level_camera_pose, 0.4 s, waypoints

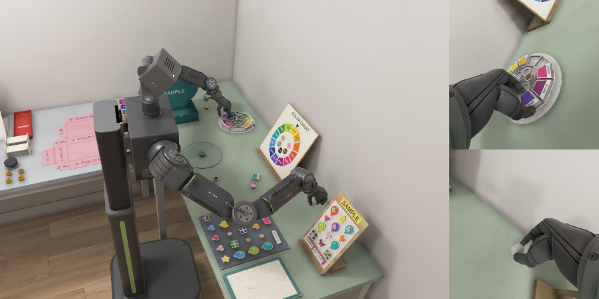R 431 1200 1130, 0 100 0, 96 0 26, 9, tips 14 23 104, 13 52 105, 5 38 53, -8 36 47, -19 35 43. L 57 1238 1792, 1 100 0, -97 1 24, 17, tips 13 -18 104, 13 -58 105, 6 -37 53, -9 -35 48, -18 -35 43. Base. Camera 1265, 3 64 77, 100 -5 0
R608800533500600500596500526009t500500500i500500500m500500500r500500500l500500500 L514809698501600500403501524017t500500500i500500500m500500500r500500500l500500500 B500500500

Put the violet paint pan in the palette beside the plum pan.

R608800533500600500596501526000t501512497i502489497l500499501 L515812698501600500403501524002t501488497i502512497
